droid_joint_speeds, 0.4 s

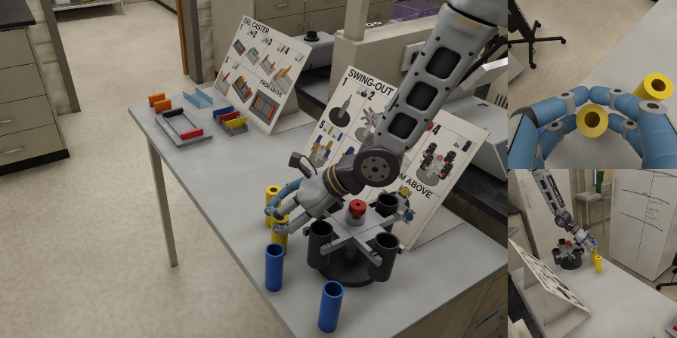R joints 0 46 116 16 -27 83, 856 -29 114, 70 -12 -71, -17 -99 0, 0, tips 18 -10 142, 18 4 140, -18 22 145, -18 -23 146. Torso joints 549. Base. Camera 792 602 680, 14 -80 -58, -99 -17 0

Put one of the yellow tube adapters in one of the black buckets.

[0.00, -0.12, 0.02, 0.05, 0.09, -0.06, 0.91, 0.000, -0.014, 0.005, 0.000, 0.017, 0.006, 0.000, 0.021, 0.011, 0.000, -0.022, 0.009, 0.000, 0.000, 0.000, 0.000]
